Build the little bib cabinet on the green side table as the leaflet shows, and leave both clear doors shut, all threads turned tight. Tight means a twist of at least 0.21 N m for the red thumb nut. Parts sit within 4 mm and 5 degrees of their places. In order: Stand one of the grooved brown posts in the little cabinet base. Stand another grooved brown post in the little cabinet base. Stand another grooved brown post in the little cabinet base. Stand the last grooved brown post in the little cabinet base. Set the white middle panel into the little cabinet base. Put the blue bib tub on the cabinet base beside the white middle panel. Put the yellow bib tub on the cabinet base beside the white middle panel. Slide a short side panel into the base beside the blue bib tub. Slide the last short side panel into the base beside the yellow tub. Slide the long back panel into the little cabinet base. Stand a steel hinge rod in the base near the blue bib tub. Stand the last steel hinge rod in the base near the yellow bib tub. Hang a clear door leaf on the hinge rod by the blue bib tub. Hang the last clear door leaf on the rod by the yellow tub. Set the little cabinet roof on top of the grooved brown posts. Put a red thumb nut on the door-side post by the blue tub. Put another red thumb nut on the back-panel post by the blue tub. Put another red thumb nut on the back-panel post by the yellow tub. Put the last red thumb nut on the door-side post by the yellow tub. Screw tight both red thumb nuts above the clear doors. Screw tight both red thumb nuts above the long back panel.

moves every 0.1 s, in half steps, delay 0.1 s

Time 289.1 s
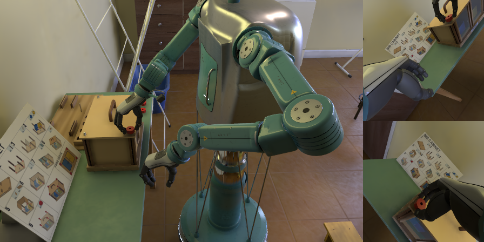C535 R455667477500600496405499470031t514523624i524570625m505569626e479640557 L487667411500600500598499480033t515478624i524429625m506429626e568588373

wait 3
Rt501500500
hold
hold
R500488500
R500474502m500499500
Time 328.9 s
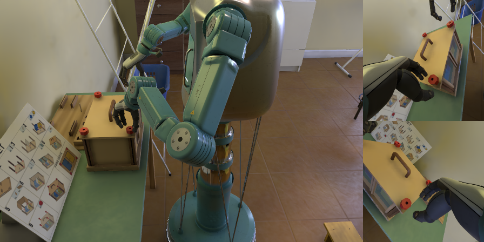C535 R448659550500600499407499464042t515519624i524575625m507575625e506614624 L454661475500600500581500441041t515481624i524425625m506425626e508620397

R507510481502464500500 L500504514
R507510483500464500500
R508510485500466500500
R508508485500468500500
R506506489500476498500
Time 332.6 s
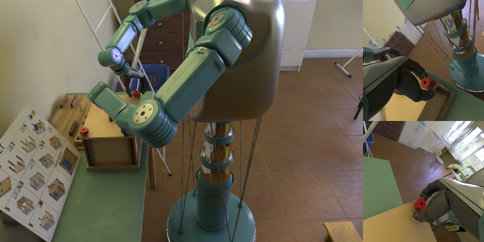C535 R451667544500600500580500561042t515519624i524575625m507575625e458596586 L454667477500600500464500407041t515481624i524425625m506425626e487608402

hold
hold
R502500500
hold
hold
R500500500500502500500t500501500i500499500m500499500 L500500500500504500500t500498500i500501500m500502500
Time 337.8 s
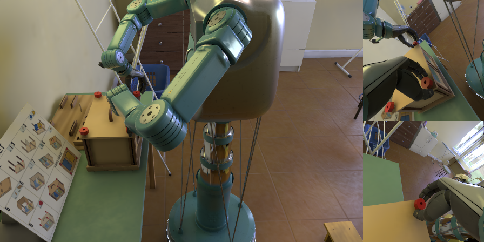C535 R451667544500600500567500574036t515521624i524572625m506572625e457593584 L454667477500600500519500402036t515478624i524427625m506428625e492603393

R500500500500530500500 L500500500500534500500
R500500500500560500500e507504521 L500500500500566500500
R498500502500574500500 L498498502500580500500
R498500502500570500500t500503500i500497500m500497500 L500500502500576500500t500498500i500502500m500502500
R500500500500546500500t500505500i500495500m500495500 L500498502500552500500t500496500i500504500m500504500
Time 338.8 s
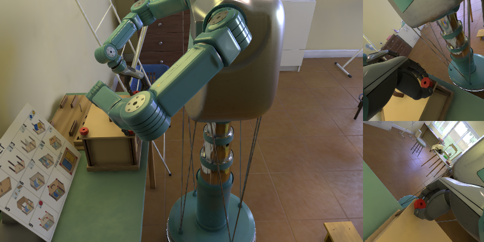C535 R451667544500600500597500526027t515525625i524567626m506567626e459595591 L455667477500600500458500409027t515474624i524433625m506433625e483602401

R500502500500542500500t501513497i499495499m500495498 L500500500500542500500t500493499i499501500m500503499
R500502500500580500500t501513497i499493498m500493498e523504550 L500502500500580500500t500490498i499503499m500506498
R500500502498600500500i499492498 L500500502500598500500t500493498m500505498
R500500502498602500500 L500500502498602500500t500493498i500504499
R500500500500602500500t503512497i499493498e547498576 L500500500498604500500t499491497m500506498
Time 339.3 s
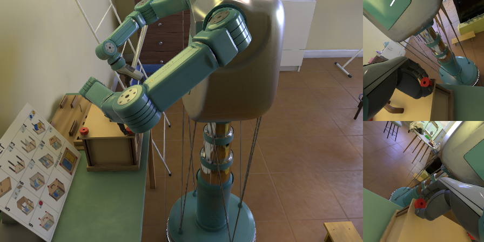C535 R451667544500600500598500478024t514527624i524566625m507566625e464596599 L455668477500600500421500438024t516472624i523433625m506433625e475602411

R500500500500604500500 L500500500500604500500i500504499
R500500500500604500500 L500500500500604500500t499489497i499505499m500507498e467482572
R500500500498602502500 L500498500498602500500
R502500500498600502500 L500498500498598500500t499493499i500503500m500505499
R502500500500594500500t502511498i499495499m499495499 L500500500500592500500t499494499
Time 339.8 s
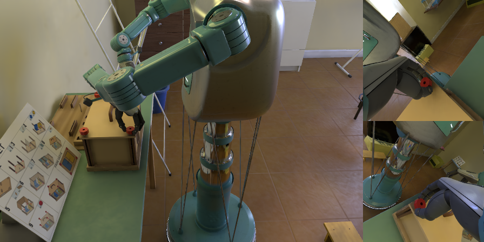C535 R451667544500600501531501405024t514527624i524566625m507566625e480594621 L454668477500600500407500537023t516472624i523434625m507433625e465599433

R502500500498564500500t501505499i500498499m500498499 L500500500500564500500t500497499i500501499m500502499
R500500498498530502500t500499500i500501500m500501500e512490514 L500500500500532500500t500500499i500499500m500499500
R500500498500510500500t500499500i500501500 Li500498500
R500500500500500500500t500498500i500502500m500502500 L500500500500500500500t500501500i500498500m500498500
R502500500500470500500t500498500i500502500m500502500 L500500500500470500500t500502500i500497500m500497500e502498490
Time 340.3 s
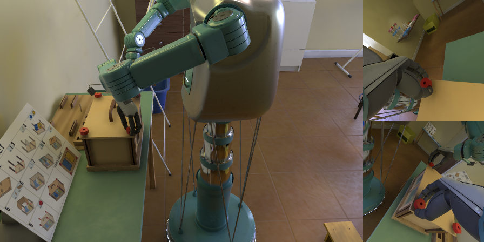C535 R451667544500600500491500400027t514525624i524568625m506567625e484592625 L454668477500600500428500570026t516474624i524433625m507432625e464597436

R500500500500436500500t501496500i500504500m500505500 L502500500500434500500t500504500i500495500m500495500
R498500498500414500500t501494500i500506500m500507500 L498500500500412500500t499506500i500494500m500494500
R498500498500406500500 L500500500500406500500m500496500
R500500498500402500500 L500500500500404500500t499503501e523512441
R500498500500402500500 L502500500500404500500
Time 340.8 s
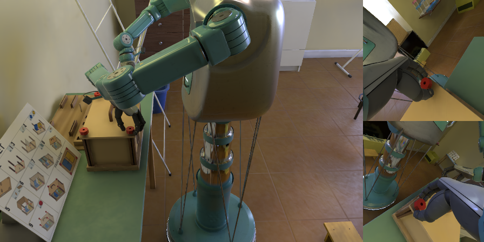C535 R451668544500600500546500411039t515520624i524574625m506574625e476594617 L454667477500600499402500520038t516479624i524426625m507426625e466600429

R500500500502402500500 L500500498500402500500
R500500500502402500500e451498428 L500500498500402500500e540508423
R500500500502402500500 L500500498500402500500
R498500500500402502500 L500500500500404502500t500501500
R500502500500402500500e469492437 L500502500500404502500
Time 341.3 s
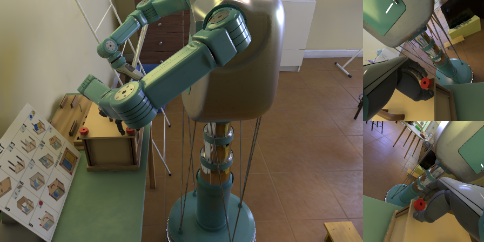C535 R451667544500600500598500481041t515519624i524575625m506575625e463595599 L455667477500600499424500436040t515481625i524426625m507425625e475602411

R500500500502402500500t501501500m500499500 L500500500502402500500t500498500m500501500
R500500500502404502500t501503500i500499500 L500500500502404500500t500497500
R500500500500406500500t501507499i500497500m500497499 L502500500500406500500t500492499i500502500m500503499
R500500500500428500500t500502500i500499500m500499500e488486472 L502498502502428500500t500498500i500501500m500501500
R500500500500464500500t500505499i500497499m500497499 L500498502502464500500t500501500i500502500m500501500
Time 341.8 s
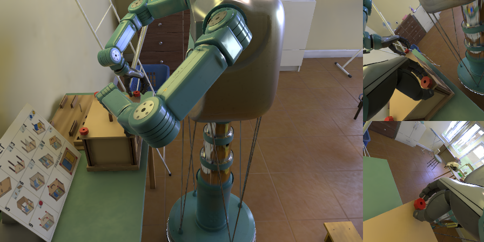C535 R451667544500600500572500570035t516523624i524573625m506573625e456592584 L455668477500600499508499400034t515476624i524427625m507427625e491603393

Rt500498500i500499500m500499500
L500500500500498500500
Rt500497501i500501501
hold
R500500500500502500500t500504500i500495500m500496500 L500502500500502500500t500495500i500504500m500505500
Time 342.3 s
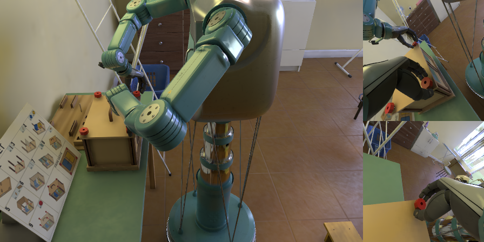C535 R451667544500600500565500576035t515522624i524572625m506572625e456592583 L455667477500600500517500402036t515478624i524428625m507428625e492603393

R500500500500506500500t500505500i500494500 L498502500500504500500
Rt500505500i500494500m500496501 L500500500500506500500t500495500i500504500m500505500
Rt500504500i500496500m500496500 Lt500496500i500504500m500504500
Rt500501500i500498500m500499500 L500500500t500498499i500501500m500501500
Rt500506499i499496499m500498499 Lt500493498i499502499m500503499
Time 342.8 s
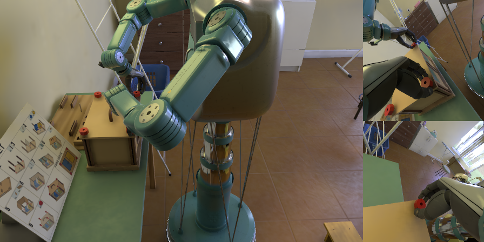C535 R451667544500600500567500574027t515525625i524567626m506567625e456592584 L455667477500600500514500401026t515474625i524432625m507433625e492603393

R500502500500522500500t501512497i499494498m500497498 L500502500498520500500t501488497i499504499m499505498
R500502500500560500500t501512497m500496498 L500502500498560500500t501488497i499505499
R500500500500590500500t502513497i499492498m500494498 L498500500500590498500t500488497i500506499m500506498
R500500502500604500500t502512497e519510549 L500500500500604498500
R500500502500610500500t502508498i499493498m500496499 L500500502500612500500
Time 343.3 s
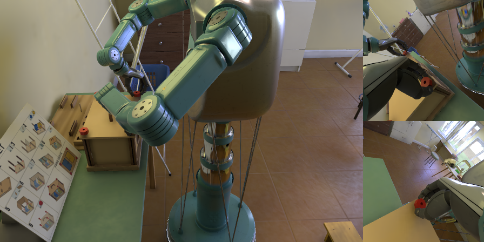C535 R451667544500600500594500535024t514527624i524566625m507566625e459594591 L454668477500600499468499405024t517472624i524433625m506433625e483602401

R500500500500612500500t502510498 L500500502500614500500e434492583
R500500500498612500500t503511497m499496499 L500498500500614500500
R500500500498610500500t503513497i498493498m499495499e548500582 L500498500500614500500
R502500500500610500500 L502500500500614500500
R502500500500612500500i498492498 L500500500500614500500e463482579
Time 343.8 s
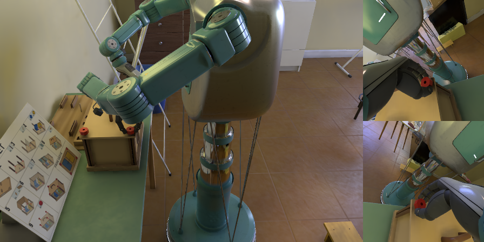C535 R451667544500600500584500446024t514527624i524566625m506566625e468596606 L454668477500600500405500469024t516472624i524433625m507433625e470601419

R500500500498610500500t503513497 L500498500498612500500
R500500500498602500500 L500498500498602500500
R502500500500592502500t503512497i499493498 L500498500500594500500t499490498i499505499
R502500498500564502500t501505499i500497499m500498499 L500500498500566500500t499495499i499502499m500503499
R502500498498532500500t500499500i500501500m500501500 L500500500500532500500t500501500i500499500m500499500
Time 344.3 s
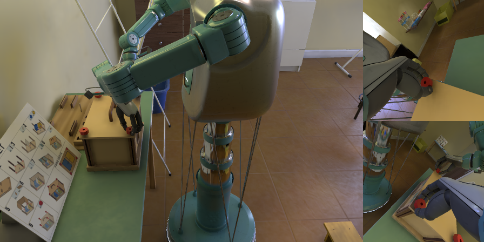C535 R451667544500600501505501400024t515527624i524566625m506566625e483593623 L454668477500600500421500561024t516472624i524433625m507433625e464597435

Rt500499500 L500500500500510500500
Rt500498500i500502500m500502500 Lt500501500i500498500m500498500
R500500500500476500500t500498500i500502500m500502500 L500500500500474500500t500502500i500497500m500498500
R500500500502440500500t500496500i500504500m500504500 L500500500500438500500t500504500i500496500m500496500e505504479
R498500500500416500500t501494500i500506500m500506500 L500500498500414500500t500506500i500495500m500494500
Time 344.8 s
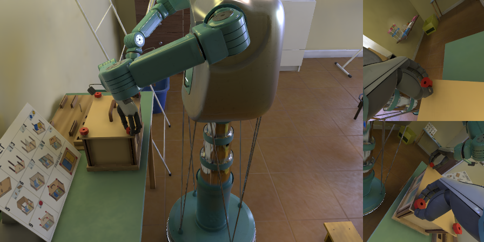C535 R451668544500600500503500400030t514524624i524569625m506569625e482593623 L455667477500600500422500562029t516475624i524430625m507431625e464597435

R500500498500406500500e446506447 L498500498500406500500t499505500i500496500
R500498498500402500500 L500502500500404500500
R500498500500400500500m501502500 L500500500500402502500t499502500
R500500500500402500500 L502500500500402500500
R500500498502402500500e449500427 L500500498500404500500e538508425
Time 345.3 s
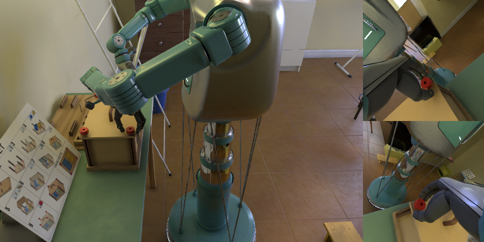C535 R451667544500600499572500431040t515519624i524574625m506574625e471595611 L455668477500600499401500489040t515480624i524426625m507425625e468600424

R500502500502402500500 L500500498500404500500
R500500500502402500500 L500500500502402500500
R500500500502402500500e468490434 L500500500502402500500
R500500500500402502500 L500500498500402500500
R498500500500404502500t500502500i500499500 L500500500500404500500t500498500m500501500e552492439
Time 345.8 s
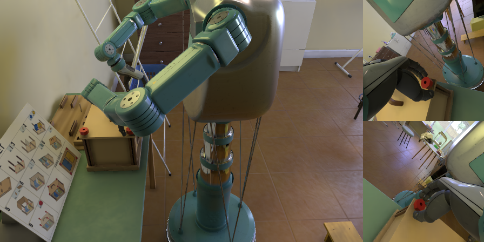C535 R451667544500600500597500523041t515519624i524574625m507575625e459594590 L454668477500600499454500411040t515481624i524426625m507425625e483603401

R500502500502406500500t500506500i499497500m500497500 L502500500500406500500t500494499i499502500m500503499
R500500500502424500500t500501500i500499500m500499500 L502498502502424500500t500499500i499500500m500501500
R502500500500460500500t500506499i500497499m500497499 L502498502502460500500t500495500i500503500m500503500
R500500500t500499500i500499500m500499500 Lt500501500i501500500m500500501
Ri500500501 Lt500495500i500503500m500503500
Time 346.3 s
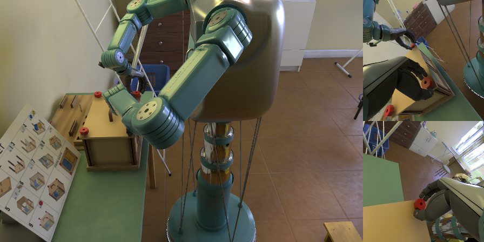C535 R451667544500600500566500575034t515524624i524571625m507573625e456592584 L455667477500600500514500401034t515477624i524427625m507428625e491602393

Ri500501501 Lt500502500i500500501m499500500
R500500500500502500500t500504500i500496500m500496500 Lt500497500i500504500m500505500
R500500500500504500500t500504500i500493499 L500502500500504500500t500497500i500505500m500505500
R500500500500506500500t500504500m500495500 L500502500500506500500i500506500m500505500
Rt500503500i500496500m500496500 Lt500497500i500504500m500504500
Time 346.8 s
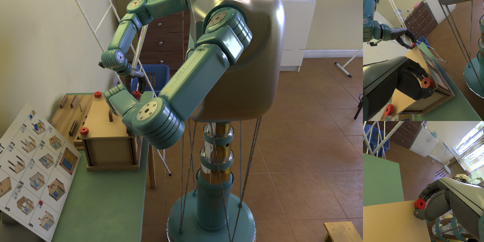C535 R451667544500600500568500574028t515525624i524568625m507569625e456592584 L455667477500600500512500401027t515474624i524432626m506432625e491602393

Rt500501500i500499500m499500500 Li500501499m500502499
Rt501505499i499498499m500499499 Lt500492498i499503498m500503498
R500500500500518500500t501509498i499496499m500498499 L500500500500518500500t501487497i499505499m500505498
R500500500500554500500e505502519 L500500500500556500500i499505499
R500500500500586500500t501509498i499494499m500496499 L500500500500586500500i499506499m500506498
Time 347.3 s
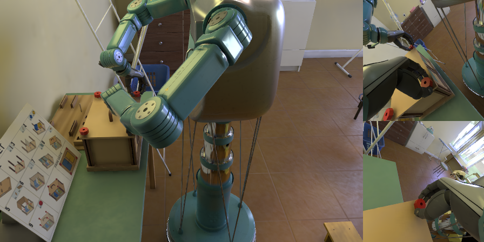C535 R451667544500600500580500560025t515527624i524567625m507567625e457593585 L455668477500600500493500400024t516472624i524433625m506433625e488601395

R500500502500602500500 L498500500500602500500t500489497i499507498m500507498
R500500502500608500500 L500500502500610500500
R500500500500610500500t502509498e532506568 L500500502500614500500t499489497
R500500500498610500500t503510498m500496499 L500500500500614500500
R500500500498610500500t503511497i499493498m499495498 L500500500500614500500
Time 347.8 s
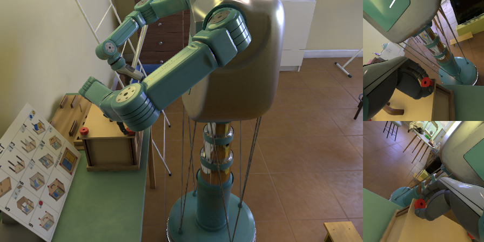C535 R451667544500600501597500477025t514527624i524566625m507567625e462595597 L454668477500600500419500442024t516473624i524434625m506434625e476602410

R500500502500610500500t503512497e554496581 L500500500498614502500e454482586
R502500502500610500500i499492498 L500500500498614502500
R502500500498608500500t503512497m500495499 L500500500498610500500
R500500500498602502500 L500500500500604500500
R500500500500594502500t503511497i499493498m500496499e547482550 L500498500500596500500t499489497i500505499m500505498e484480540
